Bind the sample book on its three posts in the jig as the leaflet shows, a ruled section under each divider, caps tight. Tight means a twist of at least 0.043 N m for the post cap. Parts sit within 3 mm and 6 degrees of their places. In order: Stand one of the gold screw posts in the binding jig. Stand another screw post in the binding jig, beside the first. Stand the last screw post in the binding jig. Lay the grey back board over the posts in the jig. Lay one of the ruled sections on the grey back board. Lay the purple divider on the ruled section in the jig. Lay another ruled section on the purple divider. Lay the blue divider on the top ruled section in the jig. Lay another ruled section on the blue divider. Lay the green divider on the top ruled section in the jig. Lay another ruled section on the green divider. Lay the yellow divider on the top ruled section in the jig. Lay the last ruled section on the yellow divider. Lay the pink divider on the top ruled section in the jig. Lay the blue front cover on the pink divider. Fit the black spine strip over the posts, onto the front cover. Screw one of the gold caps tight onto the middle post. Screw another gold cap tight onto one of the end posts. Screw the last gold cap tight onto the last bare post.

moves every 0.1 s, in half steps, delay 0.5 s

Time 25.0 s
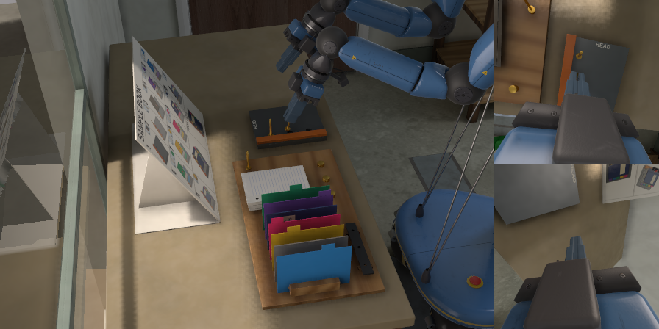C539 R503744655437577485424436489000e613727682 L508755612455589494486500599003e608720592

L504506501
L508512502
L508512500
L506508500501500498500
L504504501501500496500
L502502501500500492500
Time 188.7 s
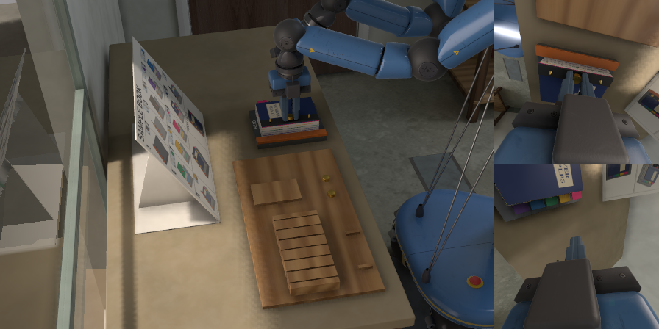C539 R504744656437576486424436490000e613727682 L508753613499600500400499495016e586704594

L502508499501616498500
L502508499500616500500
L502508499498616499500
L502508501498616499500
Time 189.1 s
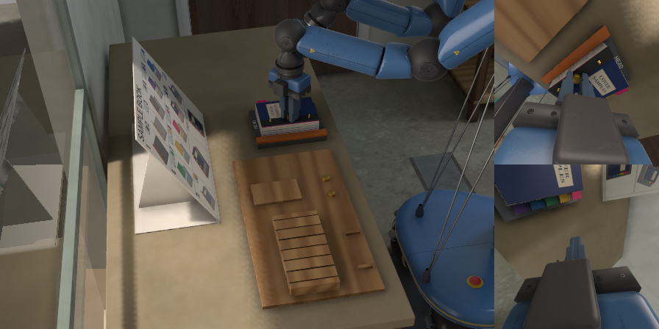C539 R504744656437576486424436490000e613727682 L508753613499600500433500574016e586704594

L500508500501616498500
L501506498501616498500
L502506499500616500500
L502508501500616500500
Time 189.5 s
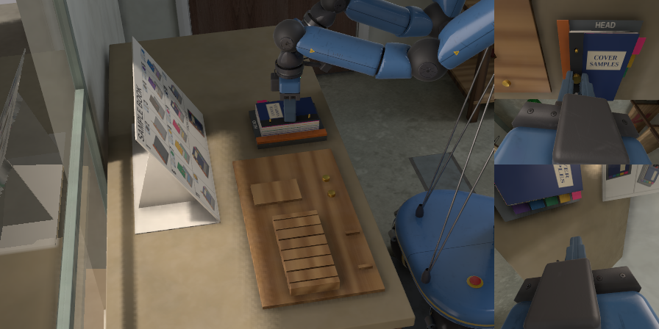C539 R504744656437576486424436490000e613727682 L508753613499600500515500599016e586704594

L502506501498616499500
L502506501498616499500
L502506499500616500500
L502506499501616498500
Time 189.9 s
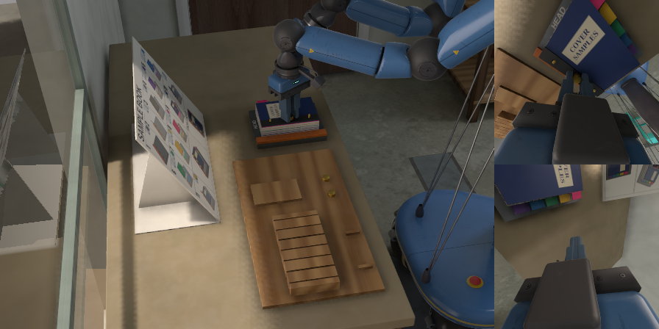C539 R504744656437576486424436490000e613727682 L508753612500600500586500551016e586703594

L501506498501616498500
L500506500500616500500
L502504501500608500510
L502504501500568500509
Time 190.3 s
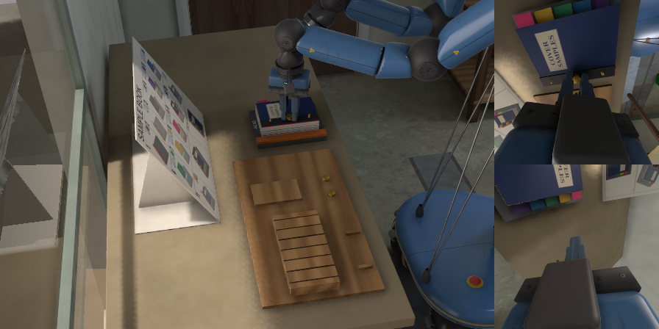C539 R504744656437576486424436490000e613727682 L508753613500600500594500466016e586703595

hold
hold
hold
hold
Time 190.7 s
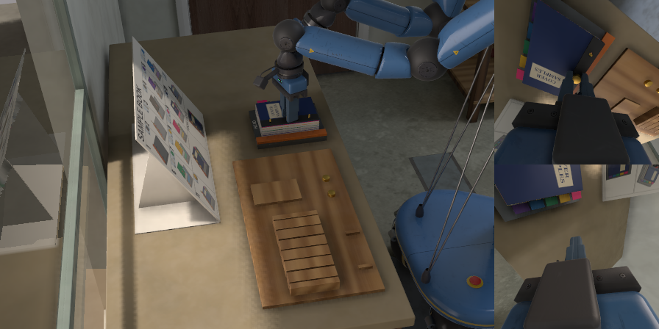C539 R504744656437576486424436490000e613727682 L508753613500600500533500406016e586703594

hold
hold
L501496498500452500500
L499494498500402500500
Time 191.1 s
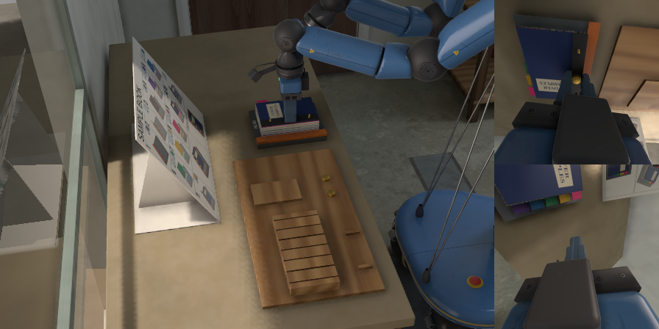C539 R504744656437576486424436490000e613727682 L509754613500600500504500400025e586704594

L498496499500386500500
L500498500500386500500
L502500501500386500500
L502500501500386500500
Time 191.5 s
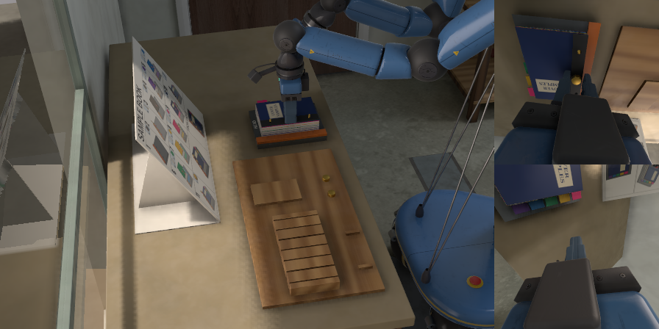C539 R504744656437576486424436490000e613727682 L509754613500600500509500400025e586704594

L500500500500384500500
L500498500500384500500
L500498500500386500500
L500500500500386500500
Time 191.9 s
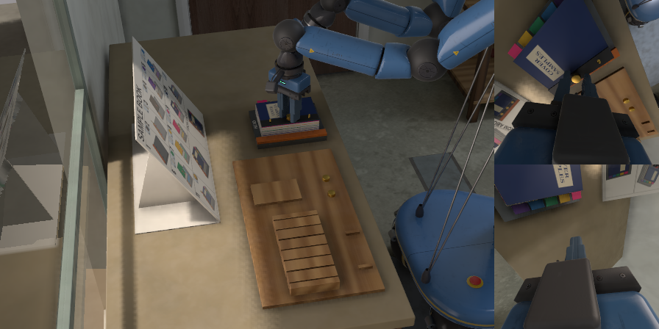C539 R503744656437576486424436490000e613727682 L508753612500600500582500442025e586704594

L500500500500384500500
L500500500500384500500
L502500501500384500500
L502498501500386500500
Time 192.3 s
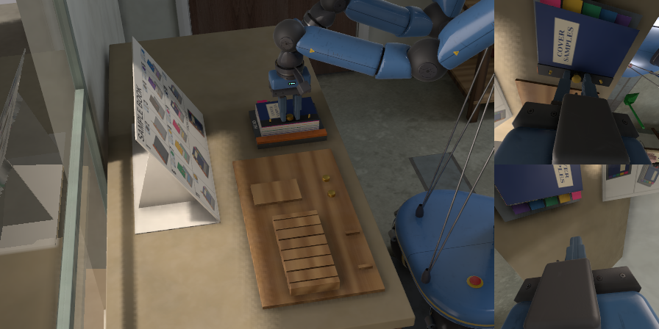C539 R504744656437576486424436490000e613727682 L508753612500600500596500527025e586704594

L500498500500386500500
L500500500500384500500
L500500500502384501500
L500500500502386501500
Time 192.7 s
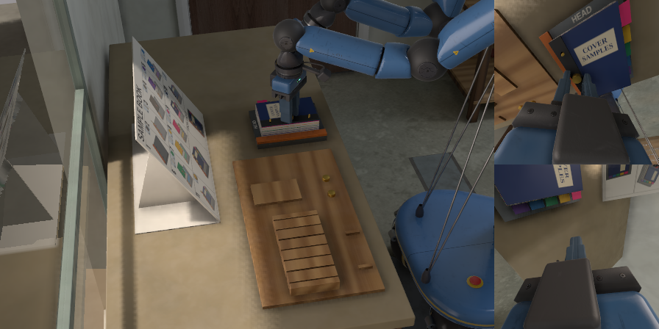C539 R504744656437576486424436490000e613727682 L508753612500600500540501592025e586703594

L500500500500386500500
L500498500500386500500
L500498500500384500500
L500500500500384500500
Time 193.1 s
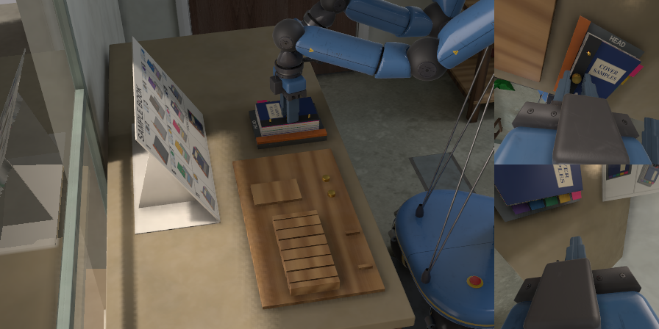C539 R504744656437576486424436490000e613727682 L508753612500600500454501589025e586703595

L500500500500386500500
L502498501500386500500
L502498501500384500500
L500500500500392500475
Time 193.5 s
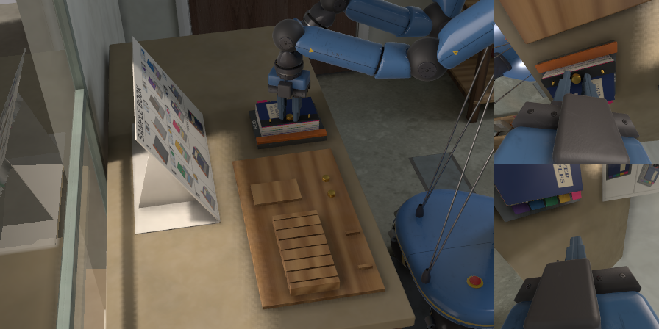C539 R504744656437576486424436490000e613727682 L508753612500600500402500521025e586703594

L500500500500434500500
hold
hold
L500500500498500499500
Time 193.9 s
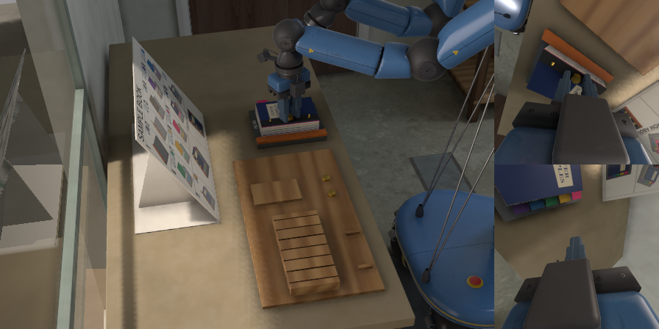C539 R504744656437576486424436490000e613727682 L508753612500600500422500438025e586703594

hold
L500500500500508500500
L502504499500548500500
L502508499500592500500
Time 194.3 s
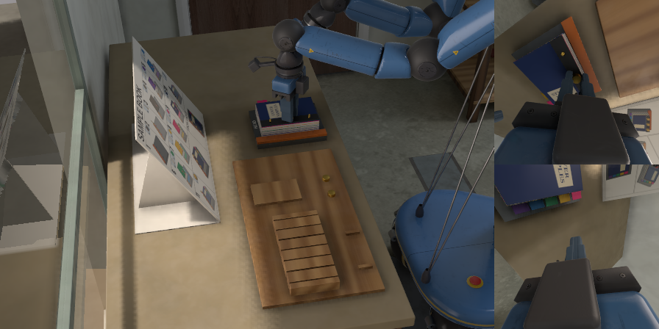C539 R504744656437576486424436490000e613727682 L508753612500600500452500412017e586703594

L502508499500612500500
L502508499500616500500
L501508498501616498500
L501508498501616498500
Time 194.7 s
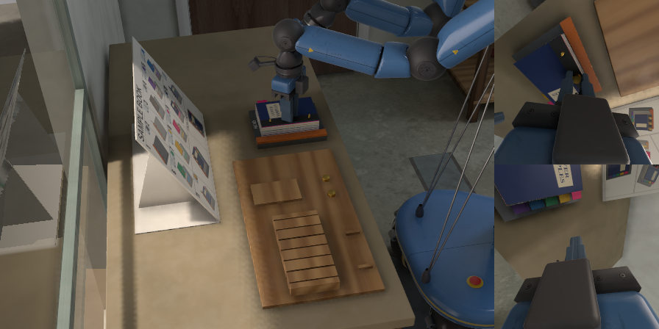C539 R504744656437576486424436490000e613727682 L508753612500600500446500416017e585703595

L502508499500616500500
L502508499498616499500
L502508501498616499500
L501508498499616498500
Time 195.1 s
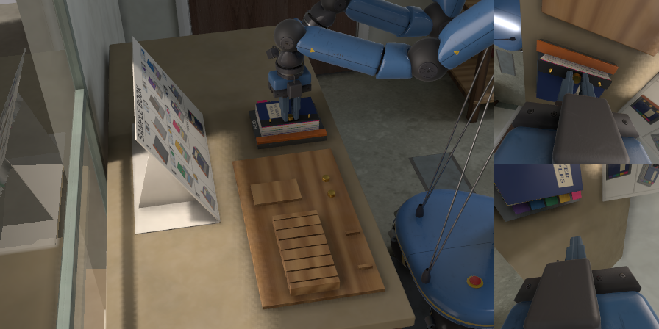C539 R504744656437576486424436490000e613727682 L508753612499600500401499484017e586704594

L501508498499616498500
L502508499501616498500
L502508499500616500500
L502508499498616499500
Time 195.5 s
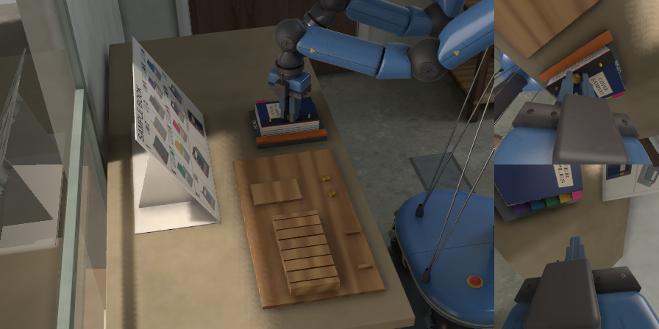C539 R504744656437576486424436490000e613727682 L508753612499600500425499566017e586704594

L501508498498616499500
L501508498499616498500
L501508498499616498500
L501508498500616500500
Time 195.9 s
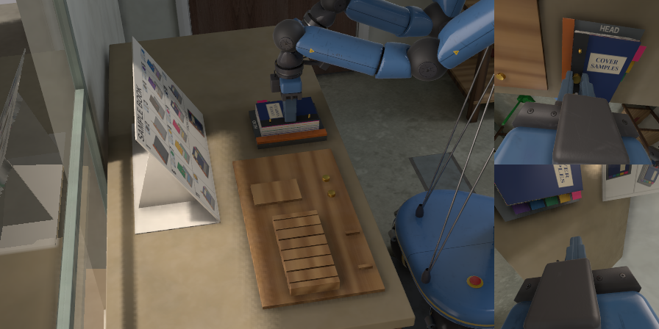C539 R504744656437576486424436490000e613727682 L508753612500600500504500600017e586703594

L502506499500618500500
L502506499500618500500
L501508498500616500500
L501506498498616499500
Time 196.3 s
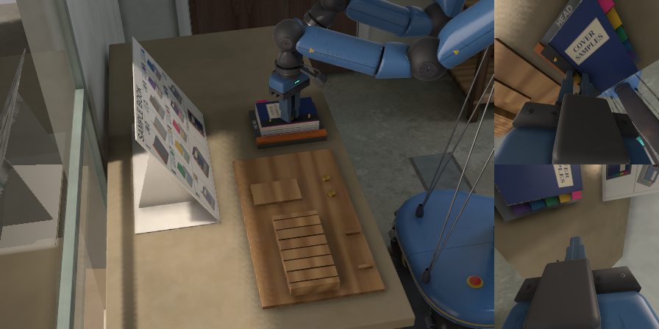C539 R504744657437576486424436490000e613727682 L508753613500600500580500560017e586703594

L501506498498616499500
L501506498500616500500
L501506498500616500500
L501504498500608500510
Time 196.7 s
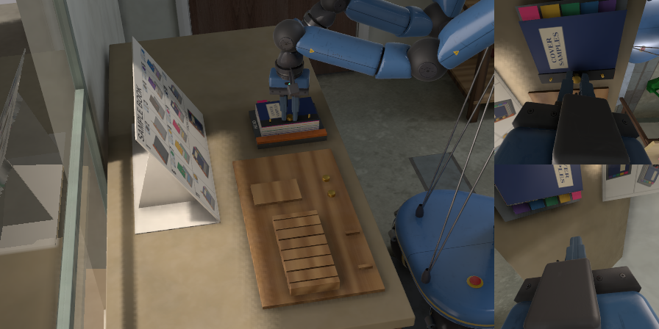C539 R504744656437576486424436490000e613727682 L508753612500600500597500476017e586703594

L500504500500566500508
L500504500500524500500
hold
hold
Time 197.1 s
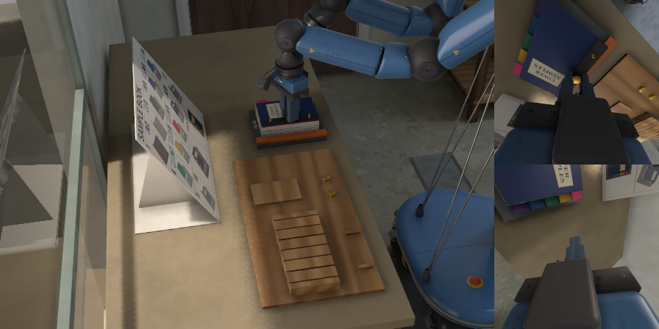C539 R504744656437576486424436490000e613727682 L508753612500600500543500410017e586703594

hold
hold
hold
L502496501500450500500
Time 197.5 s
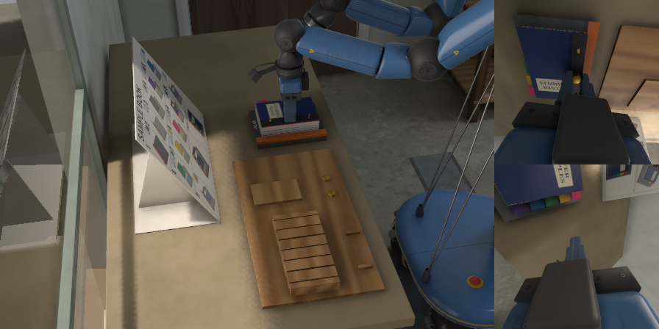C539 R504744656437576486424436490000e613727682 L508754612500600500503500400024e586703594

L500494500500402500500
L500496500500388500500
L500498500500386500500
L502500501500386500500
L502500501500386500500
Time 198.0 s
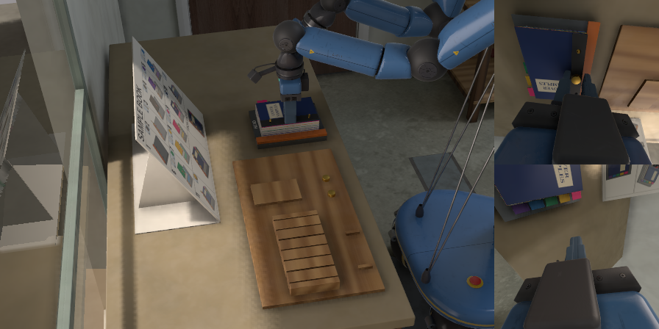C539 R504744656437576486424436490000e613727682 L508754612500600500508500400025e586704594

L500500500500386500500
L500500500500386500500
L500500500500386500500
L500498500500386500500
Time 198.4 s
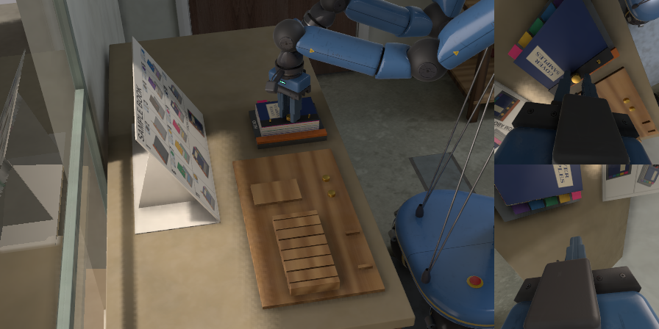C539 R503744656437576486424436490000e613727682 L508753612500600500581500442025e586704594

L500498500500386500500
L500500500500386500500
L500500500500386500500
L500498500500386500500
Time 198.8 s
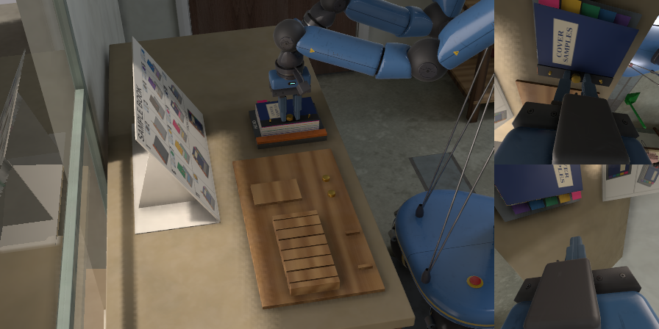C539 R504744656437576486424436490000e613727682 L508753612500600500597500525025e586704594

L502498501500386500500
L502500501500386500500
L500500500500386500500
L500500500500386500500
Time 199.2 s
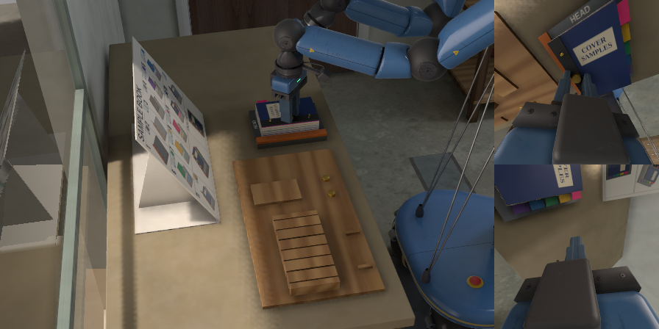C539 R504744656437576486424436490000e613727682 L508753612500600499542501591025e586703595

L501500498499386502500
L501500498499386502500
L500498500502386501500
L500498500502386501500
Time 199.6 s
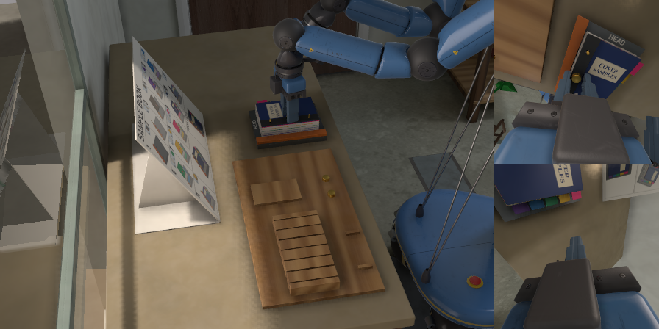C539 R504744656437576486424436490000e613727682 L509753613500600499457501590025e586703595

L500500500500388500500
L502500501500386500500
L500498500500386500500
L500500500500394500475
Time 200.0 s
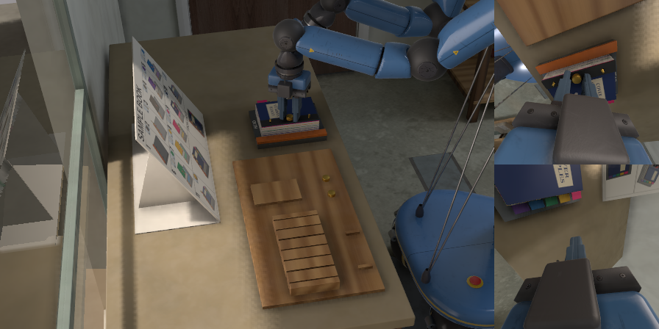C539 R504744656437576486424436490000e613727682 L508753612500600500403500525025e586703595

L500500500500434500500
L502500501500478500500
hold
hold
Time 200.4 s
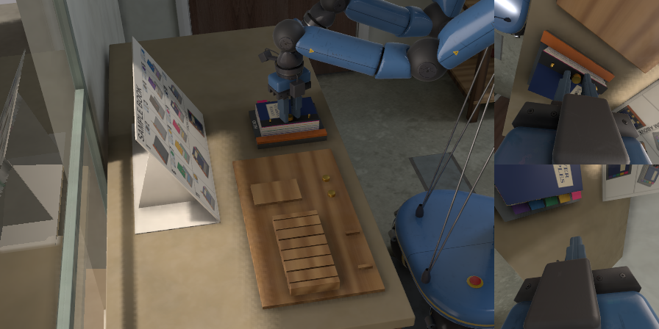C539 R504744656437576486424436490000e613727682 L508753612500600500419500441025e586703594

hold
L500500500500508500500
L500502500500550500500
L500506500500594500500
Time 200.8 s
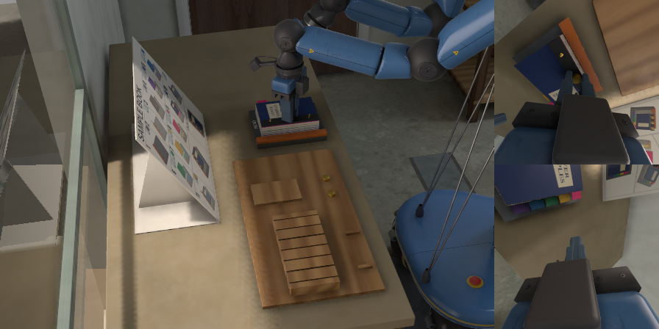C539 R504744656437576486424436490000e613727682 L508753612500600500448500414017e586703594

L500506500500612500500
L502506501500616500500
L502506501500616500500
L502506501501616498500
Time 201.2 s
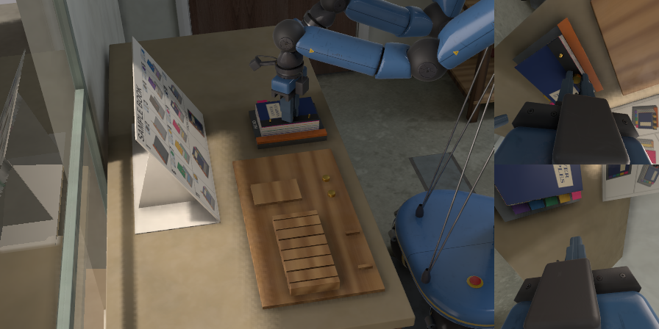C539 R504744656437576486424436490000e613727682 L508753612500600500442500419016e586703594

L502506501501616498500
L502506501501616498500
L502506499500616500500
L502506499500616500500
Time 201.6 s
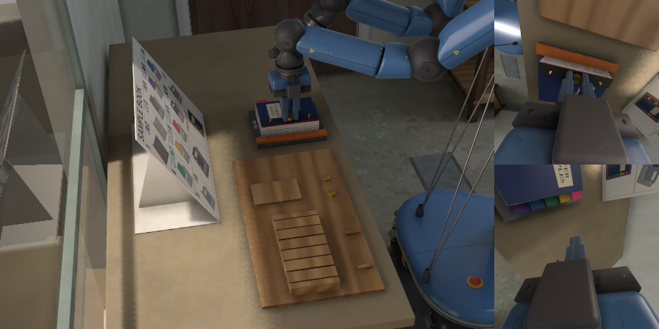C539 R504744656437576486424436490000e613727682 L508753612499600500400499490016e586703594

L502506499499616498500
L502508499499616498500
L502508499499618498500
L502510499500618500500
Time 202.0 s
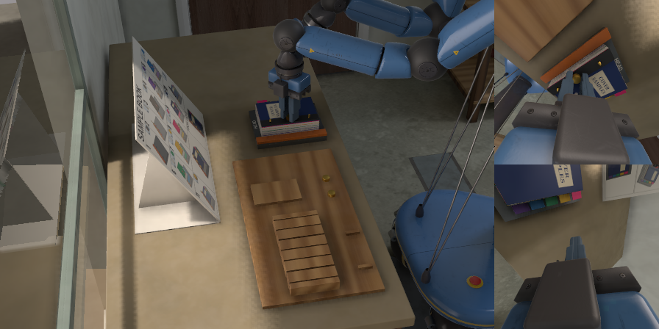C539 R504744656437576486424436490000e613727682 L508753612500600500430500571016e586703594

L502510499500616500500
L502512499499618498500
L502514499499618498500
L502516499498616499500
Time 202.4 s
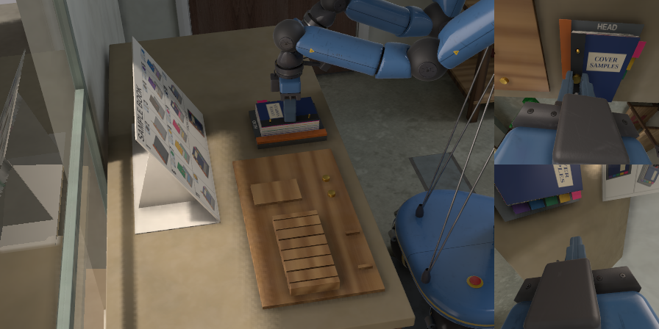C539 R504744657437576486424436490000e613727682 L508753613500600500511500599016e586703594

L503518497500616500500
L503518497501618498500
L503518497499618498500
L501518498498610499500
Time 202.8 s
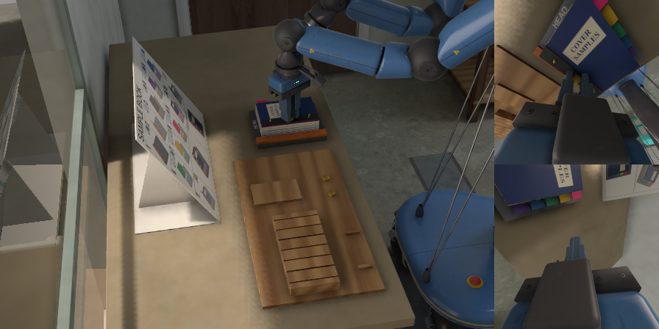C539 R504744656437576486424436490000e613727682 L508753613500600500584500554016e586703594

L501510498498568499500
L501504498501524498510
L501502498501504498509
hold
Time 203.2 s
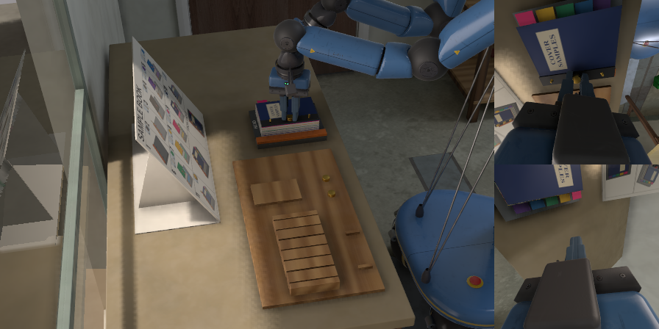C539 R504744657437576486424436490000e613727682 L509753613500600500595501468016e586703594

hold
hold
L500500500
hold
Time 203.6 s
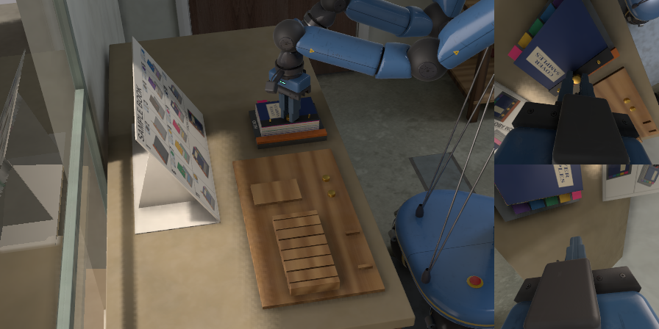C539 R504744656437576486424436490000e613727682 L508753612500600500574500433016e586703594

hold
L499492502
L499486502
L500486500
L500492500
hold
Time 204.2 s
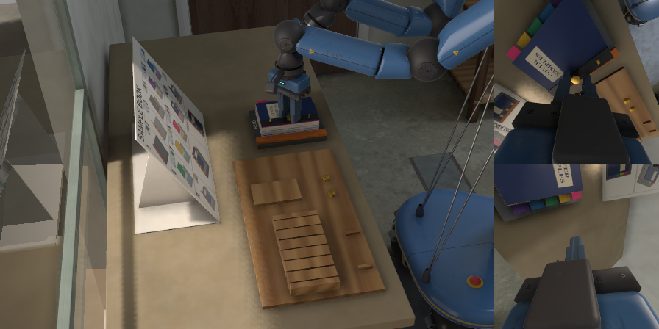C539 R503744656437576486424436490000e613727682 L509754612500600500574500433025e586703594

hold
L500500500500500500488
hold
hold
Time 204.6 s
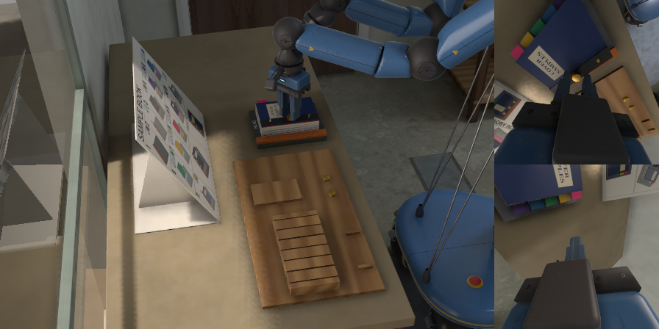C539 R504744656437576486424436490000e613727682 L508752613500600500574500433025e586703595

hold
hold
hold
hold
L502502499
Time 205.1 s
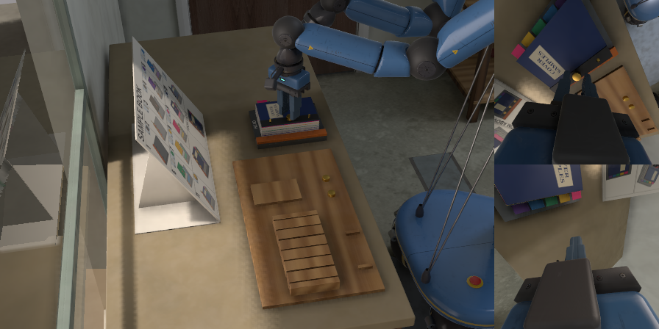C539 R504744656437576486424436490000e613727682 L508751613500600500574500433024e585703595

L502508499
L500512500
L502518499
L504526499
L505532497499504498500
L505532497499530498500
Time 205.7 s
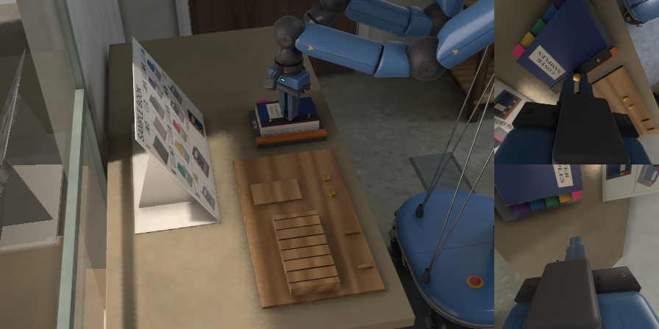C539 R504744656437576486424436490000e613727682 L508752613500600500574500433013e585703595

L503532497499560498500
L503532497499572496500
L504532499499568496500
L504532499499542498500
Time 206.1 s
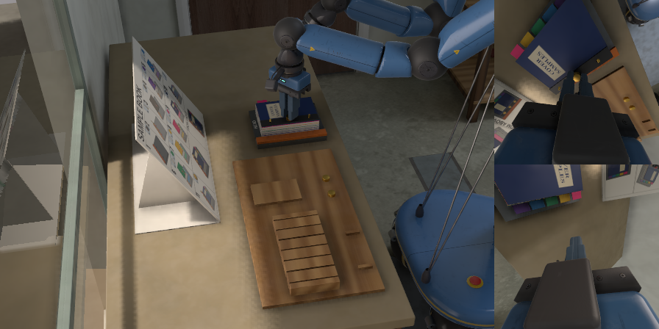C539 R504744656437576486424435490000e613727682 L508752613499600500574501433013e586703594

L505532497499516498500
hold
L505532497501502496500
hold
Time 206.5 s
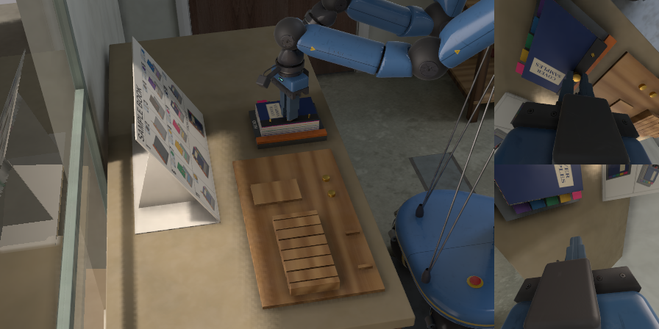C539 R504744657437576486424435490000e613727682 L508752613499600500545500411015e586703594

hold
L502518499
L502506499499500496515
L501494498
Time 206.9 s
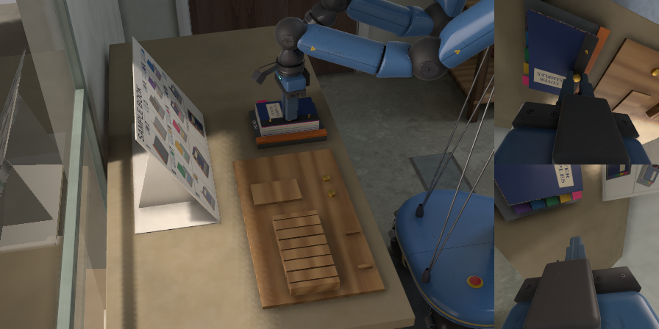C539 R504744657437576486424435490000e613727682 L508752613498600500528500404014e586703595

L501484498500496500500
L501484496501486502500
L505490491501478502500
L508496486501464502500
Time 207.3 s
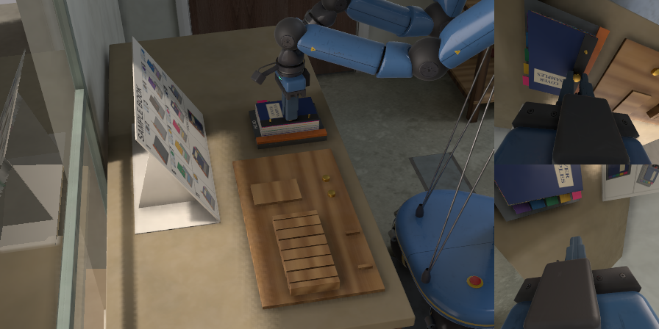C539 R504744657437576486424435490000e613727682 L509752613499600500527500404015e586703594

L508500479501450502500
L510502474503436505500
L512500468503422505500
L515500465505414506500
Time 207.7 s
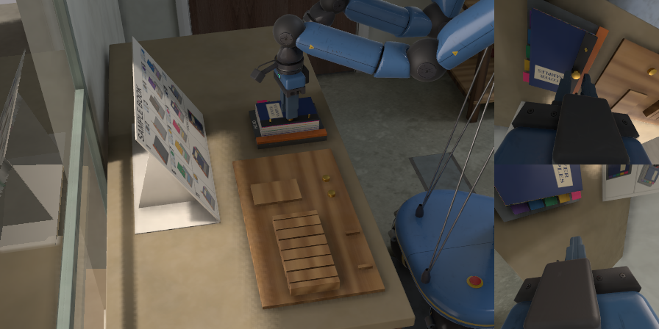C539 R503744656437577486424436490000e613727682 L508750612499600500532500405030e586704594

L517500463504408507500
L518502461502406507500
L516504459503406505500
L519508456506406502500
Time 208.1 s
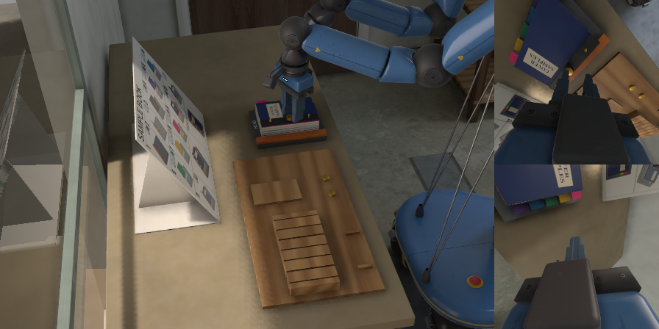C539 R503744656437576486424436490000e613727682 L510749608496600501564503423029e589707592

L522514454506404500500
L523516451507404498500
L523514451507406498500
L523514451507406498500
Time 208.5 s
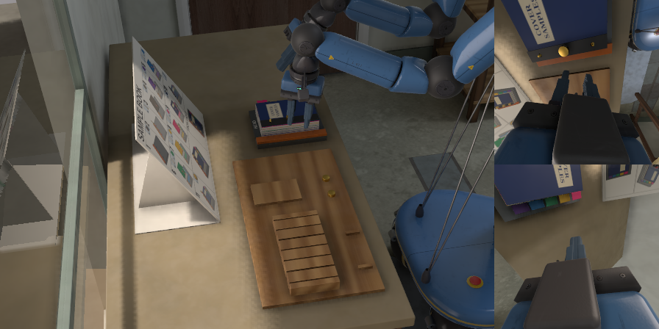C539 R504744656437576486424436490000e613727682 L514750599491600499598509483029e595712588

L523516451507406498500
L523516451507406498500
L523514452507408498500
L521514456505418497500
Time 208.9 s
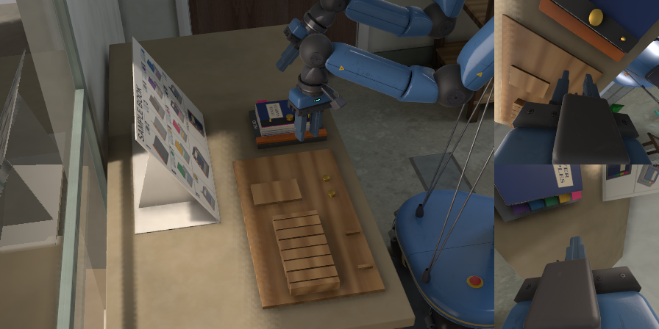C539 R503744656437576486424436490000e613727682 L518752589492600497584509553029e600716584

L517514463502428499500
L512516472502442499500
L508518479503456497500
L505516485501468496500
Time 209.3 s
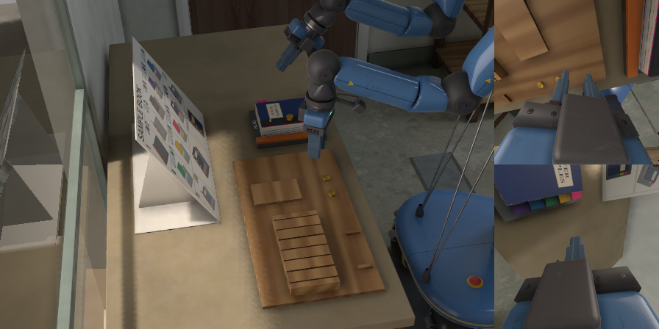C539 R504744656437576486424436490000e613727682 L523756578495600498527503596029e603718580

L503512488501476496500
L502508492501484498500
L501504496500490500500
L501502498500494500500
